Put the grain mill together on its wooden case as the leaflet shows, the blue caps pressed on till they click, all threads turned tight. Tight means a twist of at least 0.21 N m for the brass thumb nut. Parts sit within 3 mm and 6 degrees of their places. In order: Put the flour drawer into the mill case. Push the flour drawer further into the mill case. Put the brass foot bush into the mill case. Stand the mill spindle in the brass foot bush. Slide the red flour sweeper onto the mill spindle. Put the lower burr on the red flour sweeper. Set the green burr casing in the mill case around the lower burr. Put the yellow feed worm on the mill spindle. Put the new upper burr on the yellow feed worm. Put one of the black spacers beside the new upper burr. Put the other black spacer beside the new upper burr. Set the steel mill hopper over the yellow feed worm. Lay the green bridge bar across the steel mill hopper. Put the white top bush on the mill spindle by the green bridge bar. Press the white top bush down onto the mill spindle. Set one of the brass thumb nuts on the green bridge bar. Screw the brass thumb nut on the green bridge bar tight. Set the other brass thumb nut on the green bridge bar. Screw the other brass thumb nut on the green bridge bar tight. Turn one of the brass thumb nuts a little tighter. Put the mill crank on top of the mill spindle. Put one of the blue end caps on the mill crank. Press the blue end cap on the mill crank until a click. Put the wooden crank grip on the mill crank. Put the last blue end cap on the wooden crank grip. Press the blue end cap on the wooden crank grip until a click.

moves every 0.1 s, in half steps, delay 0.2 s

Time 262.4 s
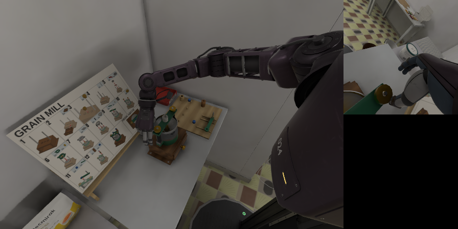C548 R476631342500600500485500401058t508506604i520577606m506576605r491534555l482532550e540578379

R534498489t508498501
R526498478t509500501
R517500468t508503501
R504500468t506506501
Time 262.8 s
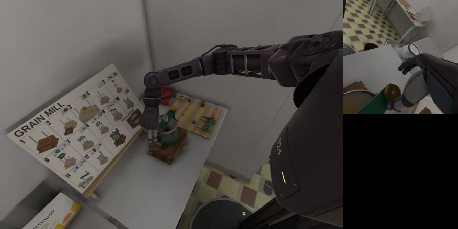C548 R480631343500600500485500401064t508499604i520577606m506576605r491534555l482532550e545578381

R491500470t503507501
R480498478t499506501
R474498486t496506500
R470500497t494505500
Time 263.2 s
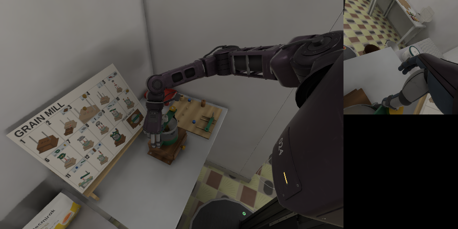C548 R482631338500600500485500401065t519499604i520577606m506576605r491534555l482532550e545579381

R469500506t492503500
R473500517t490499500
R481500526t488495500
R494502531t487491499
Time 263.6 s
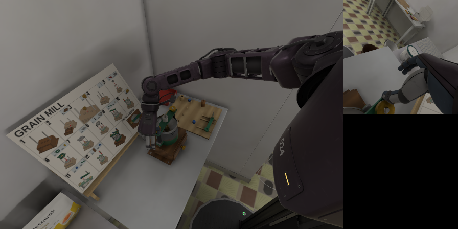C548 R478631336500600500485500401054t523509605i520577606m506576605r491534555l482532550e540580378

R509502530t490487499
R522502521t494487499
R529500509t499491499e524490515
R530498496t504498500
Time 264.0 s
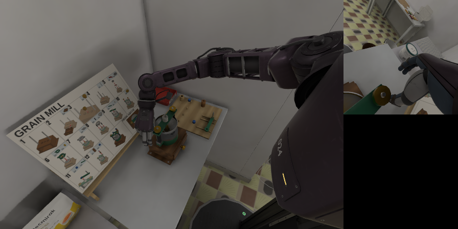C548 R475631342500600500485500401057t508506604i520577606m506576605r491534555l482532550e540579378

R527498488t506502501
R520500479t507504501
R515500472t508506501
R504500468t507508501
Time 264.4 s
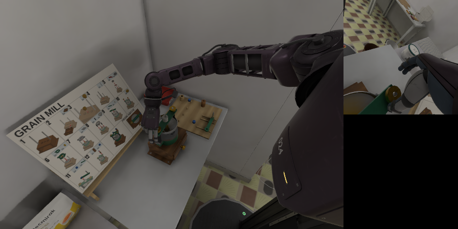C548 R481631343500600500485500401066t506497603i520577606m506576605r491534555l482532550e545578381

R493500467t503509501
R480498473t500508501
R473498483t497508501
R475500491t494506500
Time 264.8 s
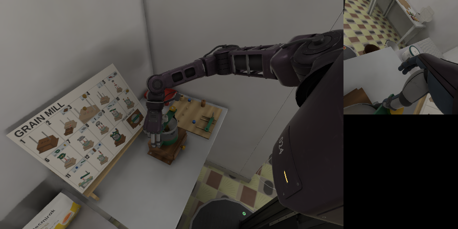C548 R483631339500600500485500401065t517498604i520577606m506576605r491534555l482532550e545578381

Rt491503500
Rt490500500
Rt491497500
Rt492495499
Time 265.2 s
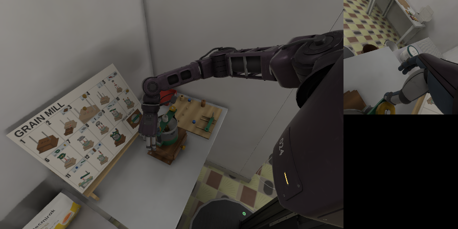C548 R479631336501600500485500401055t518508605i520577606m506576605r491534555l482532550e541579379

Rt493493499
Rt494492499
Rt496491499
Rt497490499
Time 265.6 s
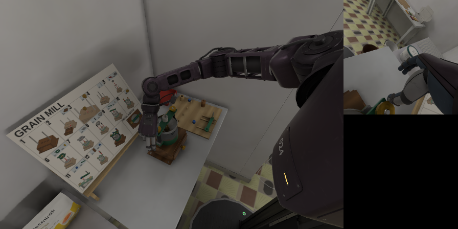C548 R479631336500600500485500401055t512509605i520577606m506576605r491534555l482532550e541579379

Rt498489499
R498498504t498488499
R491498509t499488498
R481498514t500487498
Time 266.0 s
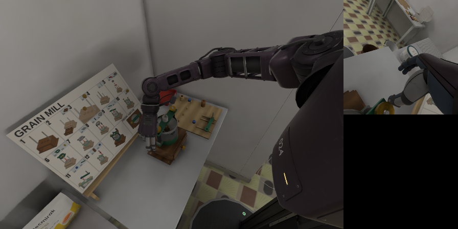C548 R479631335500600500485500401057t510507605i520577606m506576605r491534555l482532550e541579379

R481500522t500486498
R487500527t501485498
R500500530t502487498
R511500526t504491498
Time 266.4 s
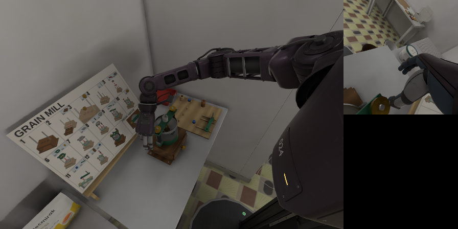C548 R476631337500600499485499401059t509505604i520577606m506576605r491534555l482532550e539579378

R519498515t503499500
R527498505t502507502
R527498497t501509502
R526500489
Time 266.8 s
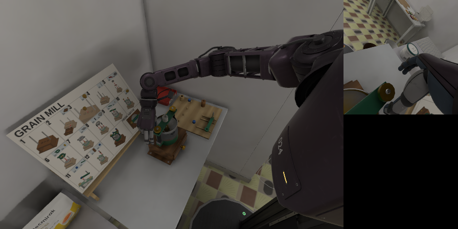C548 R477632343500600500485500401071t512493603i520577606m506576605r491534555l482532550e541578379

R522500480t501506501
R515500472t503507501
R504500468t503508501
R492500468t502510501
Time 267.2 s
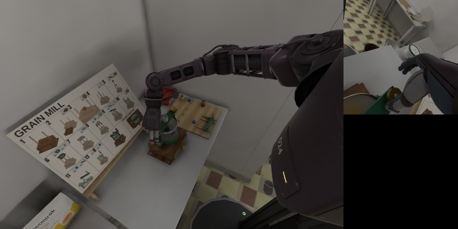C548 R482631342500600500485500401067t510496604i520577606m506576605r491534555l482532550e545578381

R480498473t499511501
R471498482t496511501
R466500495t493510500
R465500506t490507500
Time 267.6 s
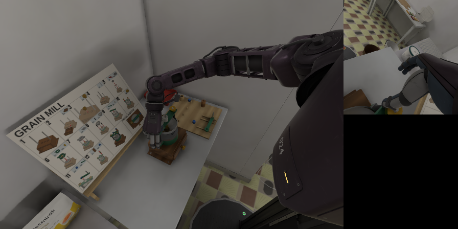C548 R482632338500600500485500401065t518498604i520577606m506576605r491534555l482532550e544579380

R470500518t488501500
R482502524t490496499
R497500526t493493499
R510498524t499493500
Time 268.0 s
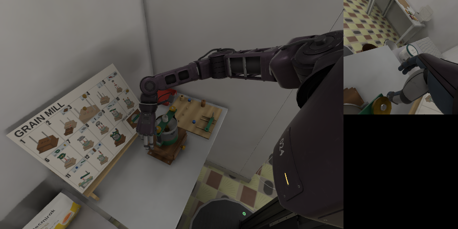C548 R477631337500600500485500401052t515512605i520577606m506576605r491534555l482532550e540580378

R521498516t502494500
R526500507t505496500e523490517
R530500498t507496500
R529498489t508499501
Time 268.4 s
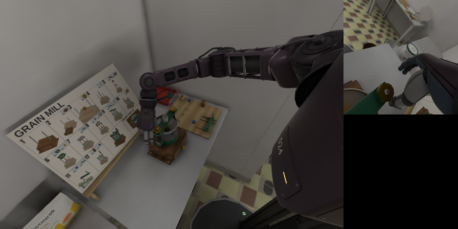C548 R477631343500600500485500401059t506505604i520577606m506576605r491534555l482532550e541579379

R526498478t509500501
R520500468t511503501
R510500465t513506502
R498500462t513510502
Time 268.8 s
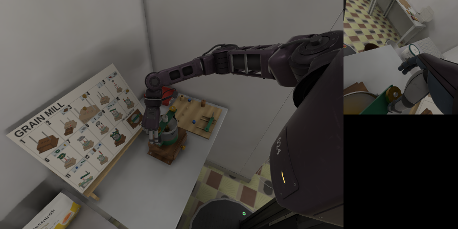C548 R481632342500600500486500401067t505496603i520577606m506576605r491534555l482532550e545578381

R485498465t510514502
R477498471t507518502
R471498482t501521501
R468498492t496523501
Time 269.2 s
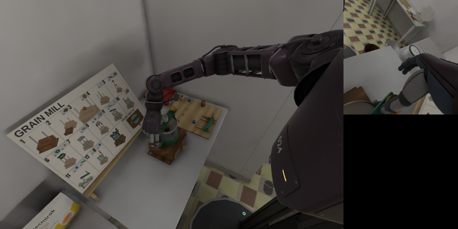C548 R481632339500600501485501401074t519490603i520577606m506576605r491534555l482532550e544578380

R471498498t492525501
R476498503t486526501
R485498507t482525501
R492498511t478524500
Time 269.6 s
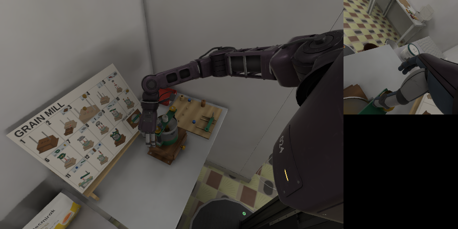C548 R478632340501600500485501401070t533494602i520577606m506576605r491534555l482532550e540579378

R500498509t477522500
R509498505t476520499
R506498501t476517499
Rt478514498
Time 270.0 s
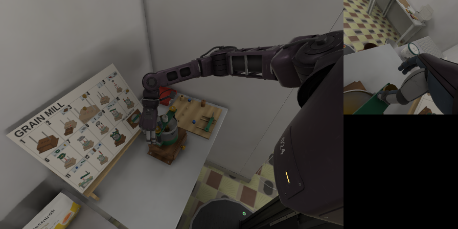C548 R479632343501600500484500401059t529504603i520577606m506576605r491534555l482532550e542578379

R489498494t480512498
Rt479510498
Rt478509498
Rt478508498
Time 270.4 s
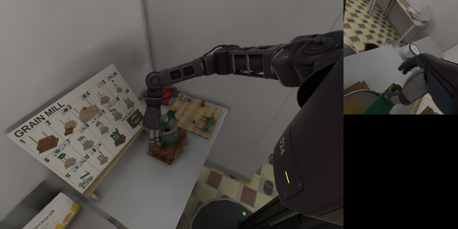C548 R481632344501600500484500401054t520509604i520577606m506576605r491534555l482532550e544578381

Rt478508497
R492498493t479508497
R510498490t480508497
R522498480t480507497
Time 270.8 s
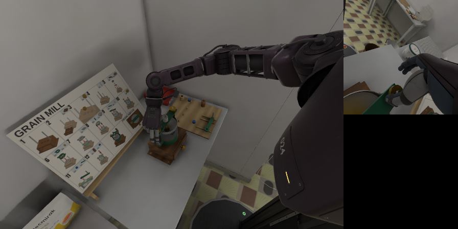C548 R481632344501600500484500401058t515506605i520577606m506576605r491534555l482532550e544578381

R517498464t484507497
R500498450t491507498
R476496444t495510499
R454494450t497515500
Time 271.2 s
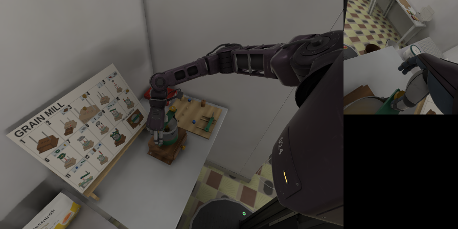C548 R485632342501600500484500401062t501501603i520577606m506576605r491534555l482532550e548578382

R439496466t496519500
R432496488t490523500
R437496516t483524499
R450498537t477523500e475484495
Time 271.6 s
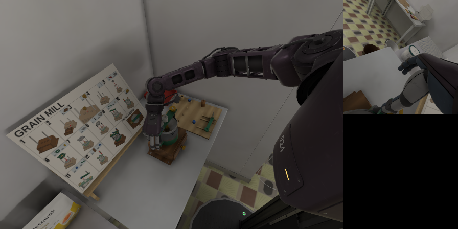C548 R482632337501600500483500401072t516492603i520577606m506576605r491534555l482532550e542580379

R473498549t469521500e496474511
R488498546e507474517
R489500533t462505500e507484513
Rt462495501
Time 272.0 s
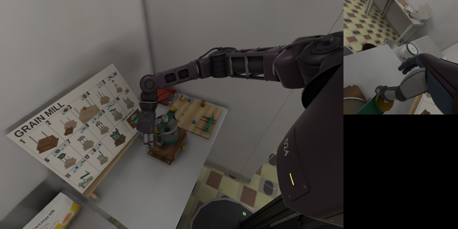C548 R477632339502600500482500402056t538508602i520577606m506576605r491534555l482532550e539578378

Rt462488501
Rt462483501
Rt461478500
Rt460474499
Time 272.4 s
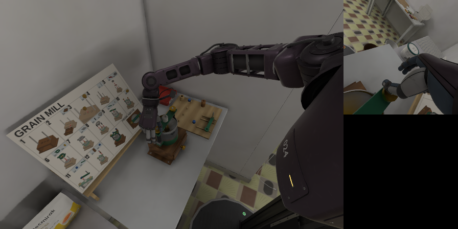C548 R478631343502600500483500401040t534523601i520577606m506576605r491534555l482532550e540576380

R474502513t460471497
R479502518t470491502i500491500m500490500
R487500527t476493502i500489500m500488500
R497500535t478490502i500489500m500489500
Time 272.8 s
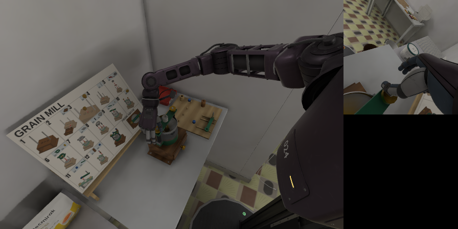C548 R478631342502600499483500401044t534519603i520577606m506576605r491534555l482532550e540576380

R506498535t479491502i500496500
R506496531t482486504i500497500
R504502523t480480504
Rt482482503
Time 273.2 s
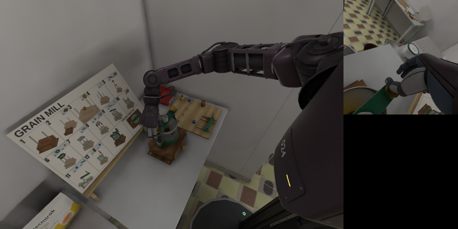C548 R480631346501600499484499401021t531531600i520565606m506564605r491534555l482532550e543575382

Rt490493500
Rt499501500
Rt502504500
hold
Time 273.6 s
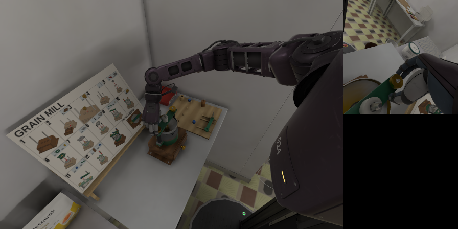C548 R480631349500600500485500401040t510511605i520564606m506564605r491534555l482532550e544575383

hold
hold
R501502498t501504500i500496500m500496500
R501504498t501506500i500494500m500495500
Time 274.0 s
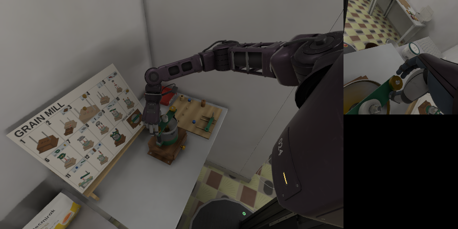C548 R480631349500600500485500401037t512514605i520564606m506564605r491534555l482532550e544575382

Ri500494500m500495500
Rt500505500i500494500m500495500
Rt500505500i500494500m500495500
Rt500505500i500499500m500495500
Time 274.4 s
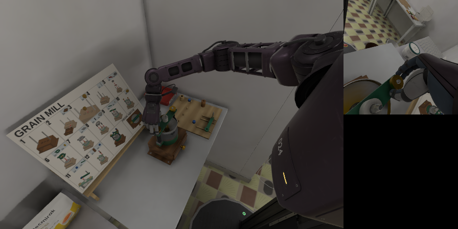C548 R480632349500600500485500401027t513519605i520559606m506559605r491534555l482532550e544575382

Rt501509497i499494498m500496498
R501500498t503527490i498485495m499489495r500500498l500501499
Rt504534484i497481493m499485492l501500498
R501498498500502500500t504532485r500500497
R500498496500514500500t504532485i497480493m499485493l501500498
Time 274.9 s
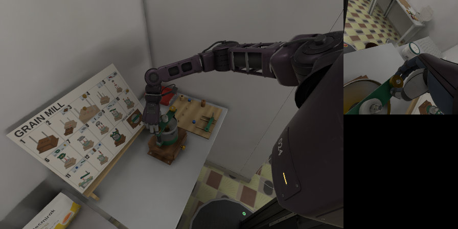C548 R480632349500600500485500401021t513522604i520557606m506556605r491534555l482533549e544575382

R500498496500528500500t505532486r500500498l501500498
R500498496502540501500t506534484i498479492m499484493r500500498
R499498497502548501500t508538480i497478491m500482492r500500498l500500498
R498498499500550500500t511542476i497476490m500480490r500500498
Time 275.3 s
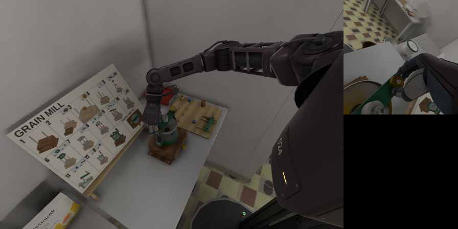C548 R480632349501600500480500402020t511523604i519556606m505555604r491534553l483533547e546575383

R498498499499552502500t513543474i497476489m499479489r500500498l500500498
R497498501501552503500t515543474i500475489r500501498l500501498
R495498502502550501500r500501498
R497498501500540500500
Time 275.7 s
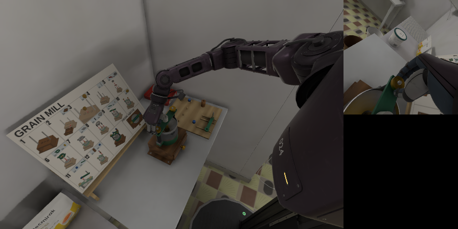C548 R481632349501600500447500415019t506523604i515555605m503554605r492533550l482533545e553574386

R498498499500528500500
R497498501500522500500t518543474m497478489r500501499l500501499
R497498501500518500500t520543474m497478488
R497498501502518501500e505492503
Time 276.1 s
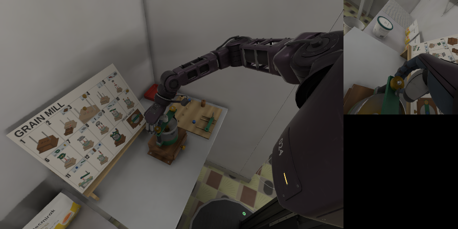C548 R480632348500600500426500432017t503524603i520553605m507555605r492534548l482534543e557573387

R497498501502518501500t522543473m497477488r500501499
R497498501502518501500
R497498501500518500500t522544472m498478488
R498498499501518498500m500480489
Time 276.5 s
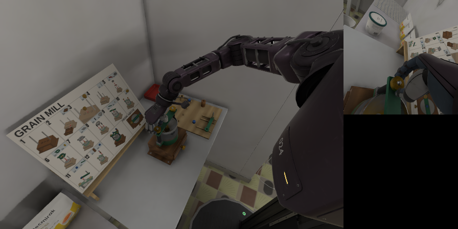C548 R480632349500600500419500441017t503524603i520553605m506555605r492535547l482535542e558573387

R499498497501518498500i496475488m501484491
R501498494500516500500
R504498489500518500500i497473487m499487493
R503496486500530500500t515541472i497470486m502502502
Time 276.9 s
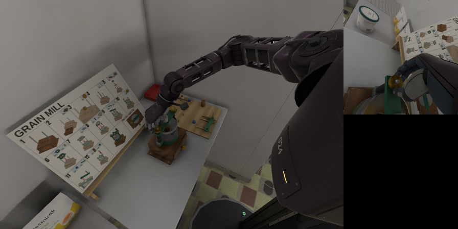C548 R480632350500600500414500449017t508524604i521556605m506552604r492536547l482535542e559573387

R502498483500542500500i497468485m502508506
R502498483500550500500
R501498482500550500500m501503503
R501498482498552499500t509537477i496473489m500493496
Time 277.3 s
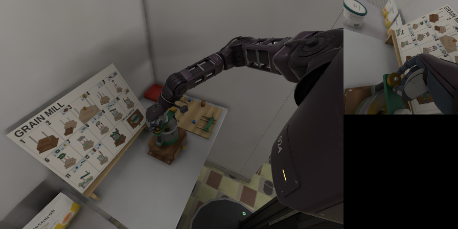C548 R480632351500600500405500468008t510528603i520557606m504541599r492536547l482535542e560574387

R501498482498550499500
R502498476498538499500t511534478i496473488m499488493
R504496477500526500500t513531480
R511498481501518498500t511522485i495477489m496481490
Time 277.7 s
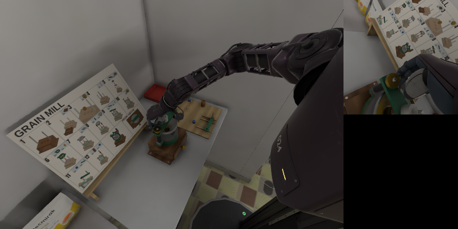C548 R480632352500600500400500499000t506536600i520553605m506542600r492536547l482535542e561580385

R515498485499516497500t509518488m498477487
R516498493501516498500t506512491i495479489
R512502500501516498500t505511493m498477486
R512502500501512498500t505510493i494479489m498476486
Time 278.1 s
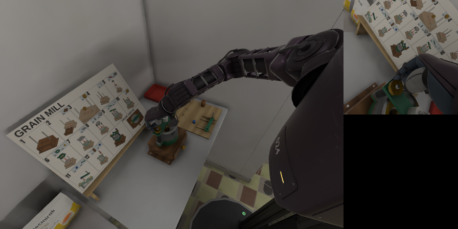C548 R478632349499600500402499518000t512555591i520545604m506550605r492536547l482535542e559583382

hold
Rt504511492
R506496497500500500500
Rt503511491i495481489
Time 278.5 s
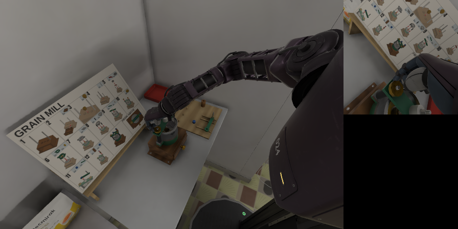C548 R478632349499600500404499526000t514557592i520543604m505546604r492536547l482535542e558584381

Rt502510491
R510498499i496482489
hold
Rt502510492i498482489
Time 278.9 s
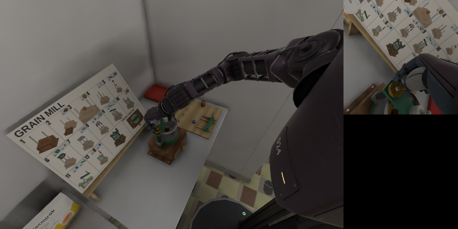C548 R477631349498600499404498527000t514557592i519542604m505545604r492536547l482535542e558585381

Rt500503498i500488492m499486491r500500501l500500501
R512500500t497482509i504505498m500502498r500499503l501499503
Rt496461514i506521501m500517501r500498507l501498506
R512496502t495457514i507525501m500521502r500499504l500499504
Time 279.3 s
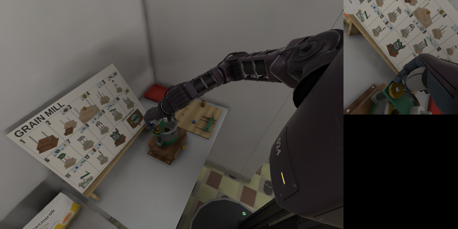C548 R477631348498600499404498526000t512557592i517542602m504545604r492536547l482535543e558585381

Rt495457512i507524501m500518502
R506504497t496461506i501510500m501508500r500500502l500500501
R506506497t499463503i499502501m501502500l501499502
R511500497t500460501m501500500
